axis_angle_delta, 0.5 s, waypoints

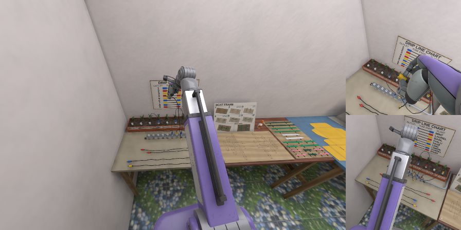R 654 38 513, 5 34 -94, 99 -15 0, 0, tips 18 36 105, 19 57 103, 7 32 69, -8 29 64, -17 30 57. Base. Camera 39 152 893, 74 -17 -64, -23 -97 0

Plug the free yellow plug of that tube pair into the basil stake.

position: 0.0 -0.6 -0.1; rotation: -0.95 0.08 -0.29 0.2; thumb: 0.0 0.4 -0.5; index: 0.0 -0.3 -0.1; middle: 0.0 0.0 0.1; ring: -0.1 0.0 -0.1; little: 0.1 0.0 0.0
base: 0.0 0.0 0.0
